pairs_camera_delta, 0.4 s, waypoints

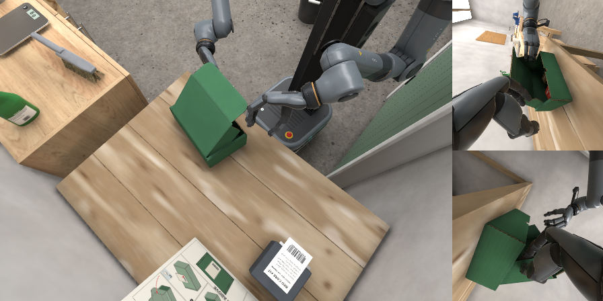R -96 -201 765, -57 81 -14, 80 51 -33, 0, tips 16 33 123, 23 47 123, 6 49 124, -13 51 121. L 102 -70 646, -42 75 52, 84 53 -8, 43, tips 17 -16 123, 26 -77 125, 6 -76 124, -15 -78 121. Base. Camera 754, -2 -34 -94

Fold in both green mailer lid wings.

R: position x=+0 y=+0 z=+2 rotation rx=+0.2 ry=+0.2 rz=-0.2 thumb thumb_x=+4 thumb_y=+13 thumb_z=-4 index index_x=-1 index_y=-12 index_z=-6 middle middle_x=+0 middle_y=-2 middle_z=-1 ring ring_x=+0 ring_y=-2 ring_z=-1 | L: position x=-29 y=-24 z=-33 rotation rx=+15.4 ry=+2.0 rz=-23.2 grip=+1 thumb thumb_x=+0 thumb_y=+0 thumb_z=+1 index index_x=+0 index_y=+0 index_z=+0 middle middle_x=+0 middle_y=-2 middle_z=+0 ring ring_x=+0 ring_y=+0 ring_z=+0
